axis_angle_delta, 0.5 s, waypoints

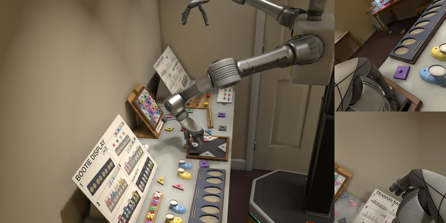R 624 -11 519, 5 0 -100, 100 0 5, 104, tips 9 -10 133, 25 112 135, 7 113 135, -11 113 131. L 520 438 39, -6 1 -100, 95 -32 -6, 0, tips 18 -39 123, 19 -62 123, 7 -47 75, -11 -44 67. Camera 195 1583 880, 32 -82 -47, -94 -33 -6

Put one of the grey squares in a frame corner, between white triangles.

right position: 0.0 0.0 0.0; rotation: -0.17 0.99 -0.03 0.2
left position: -0.1 -0.2 -0.9; rotation: 0.48 -0.77 -0.43 0.2; gripper: 0.0; thumb: 0.0 -0.2 -0.1; index: 0.0 0.1 0.0; middle: -0.1 0.0 0.1; ring: 0.0 0.0 -0.1
